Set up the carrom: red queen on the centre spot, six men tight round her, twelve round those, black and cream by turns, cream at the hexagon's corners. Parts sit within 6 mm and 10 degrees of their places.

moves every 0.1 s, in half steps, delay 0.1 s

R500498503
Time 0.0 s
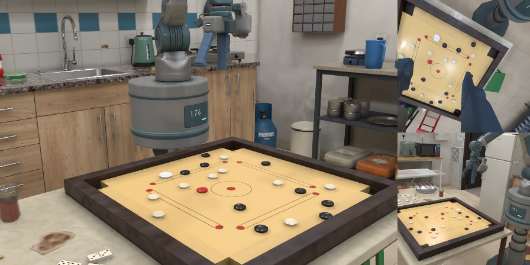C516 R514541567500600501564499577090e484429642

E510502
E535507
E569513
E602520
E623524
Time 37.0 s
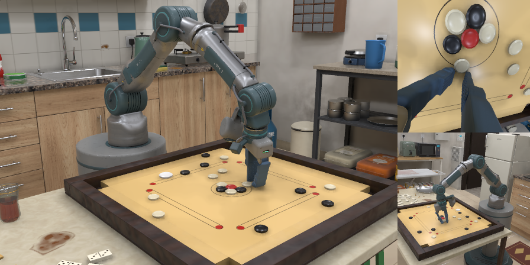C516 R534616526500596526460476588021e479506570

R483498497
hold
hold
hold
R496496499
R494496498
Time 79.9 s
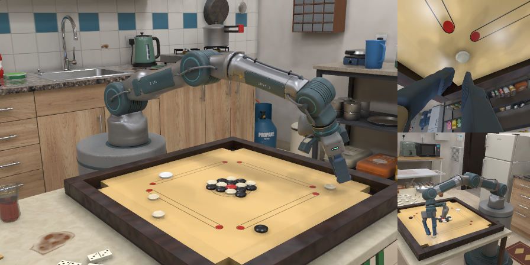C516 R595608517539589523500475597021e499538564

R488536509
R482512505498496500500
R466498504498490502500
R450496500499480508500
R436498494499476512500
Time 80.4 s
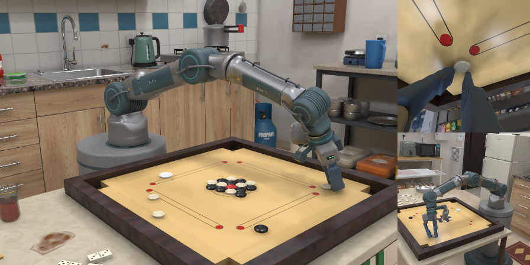C516 R590614518536590526492475597021e498537564

R429500490498478514500
R423500486497484516500
R424500481497492516500
R427498480497500514500
R427498477497508512500
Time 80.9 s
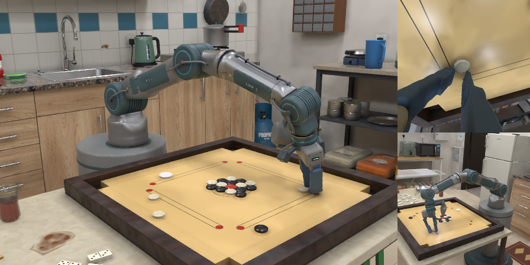C516 R572615514521594528482475595021e494533561

R427498478497518512500
R427498477499528512500
R428498480500536512500
R430498482500544512500
R431496489501552510500
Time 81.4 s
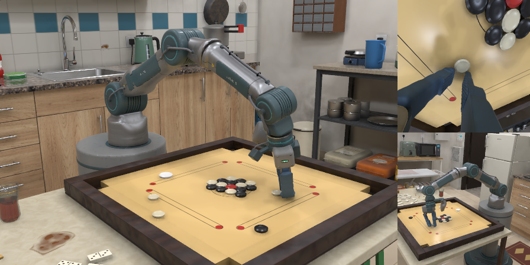C516 R554615508518596523506475597021e485523560

R432498495502554508500
R444498502501540506500
R458496507501524504500
R475496507501510502500
R485496505
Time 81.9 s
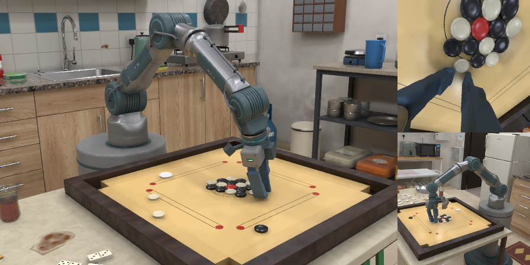C516 R540615507520596518540475588021e476511563

R493498504
hold
hold
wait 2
R503480501
R505466496500502500500
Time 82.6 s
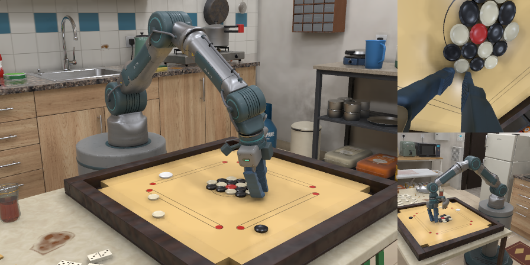C516 R539616507520596518540475588021e475510563

R503462478499508498500
R498474456499516498500
R496486423499528496500
R497494398496538495500
R495498379493544490500
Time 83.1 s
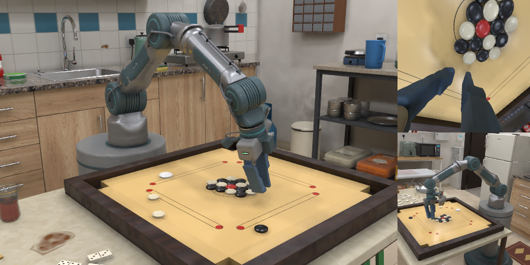C516 R540609498523596515549475583021e474512560

R493496371489548488500
R492494367486550485500
R494494370483550485500
R494494385483544488500
R495494407484536491500
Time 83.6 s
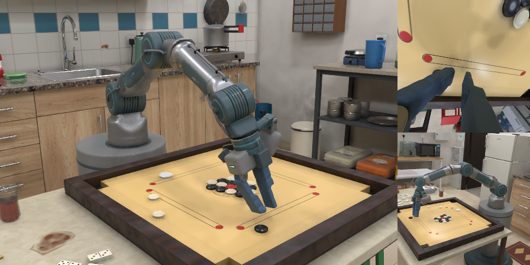C516 R539609466534594496577475559021e471525549

R496494439488524493500
R499496466491514496500
R500496486
hold
hold
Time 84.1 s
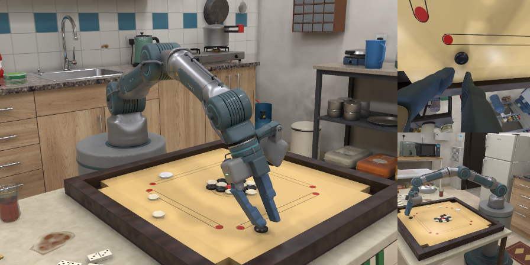C516 R538609451536592482586475545021e471532545

hold
R501518503
R502538501
R499536506
R494512515
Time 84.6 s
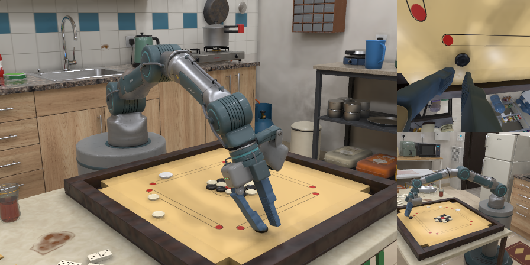C516 R538613450536591482586476545021e471534544

R486496531502494501500
R481496544507488504500
R473500556512486507500
R469500563515488510500
R464498567515492510500
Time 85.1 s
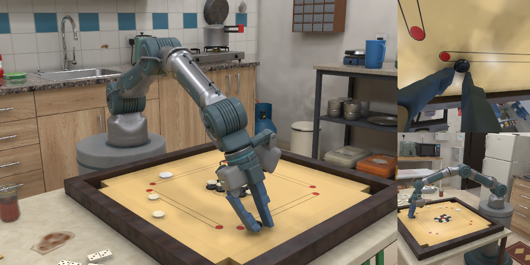C516 R535615458535593487583476550021e470527547

R463498567516498509500
R459502567516506509500
R460502565514512508500
R462498564511518505500
R463496562508526503500
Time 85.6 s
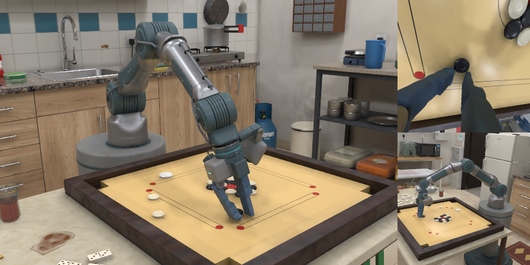C516 R525616475528596499585476546021e466516552

R464496562503534502500
R465496563500540500500
R470496563500544500500
R475496559500544500500
R483498549502534501500
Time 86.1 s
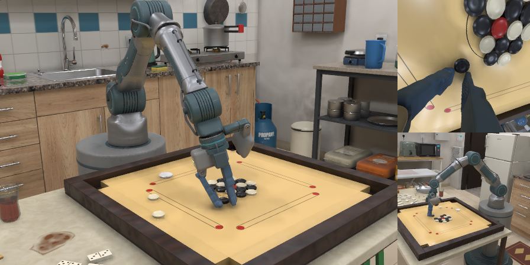C516 R517616490526596493595475517021e462501564

R490496539500520500500
R494496525
R498496516
hold
hold
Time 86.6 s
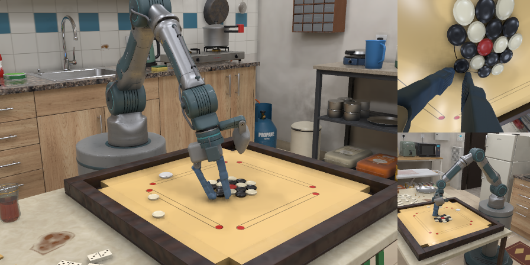C516 R514616499525596489597475501021e461495570

hold
hold
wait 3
R500480498
R497464494500502500500
R479462493500514500500
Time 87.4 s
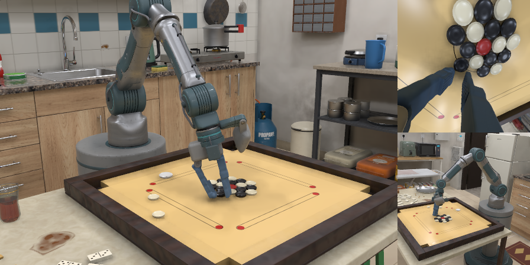C516 R515614498525596489597475501021e460495570

R454476495500526500500
R424486496500544500500
R398494493500558500500
R380496495500570500500
R371498494500574500500
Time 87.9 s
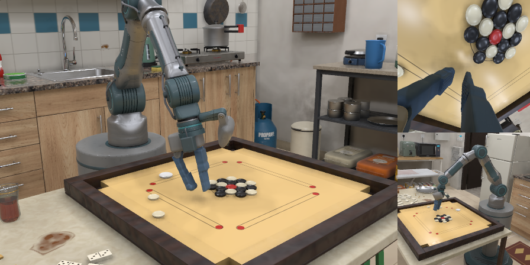C516 R501610496521596483593475473021e454489574

R369498496501578502500
R372498495499576503500
R389496497498568501500
R409496498498554501500
R441498499500536503500
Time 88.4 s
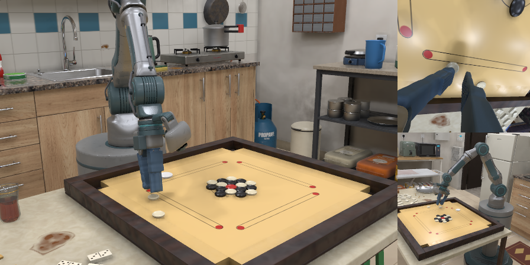C516 R469610495507596474558475422021e443484578

R464498500500522503500
R484498501
hold
hold
hold
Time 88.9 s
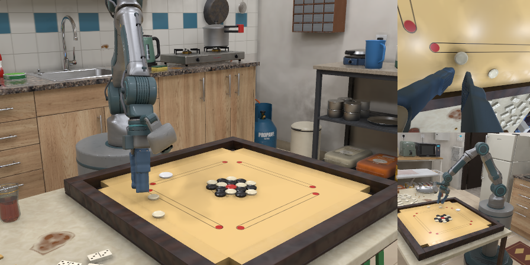C516 R461610494501596474542476413021e441484579

R497520505500514500500
R497538508500526500500
R504534509500520500500
R512512508498510499500
R523498511498512499500
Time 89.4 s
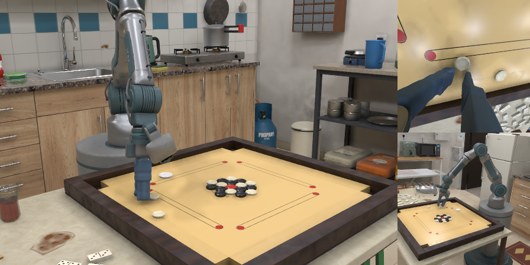C516 R461616495498597474532476408021e443486576

R537496515500520500500
R554498517500524500500
R564500518500522500500
R570500518
R573500515
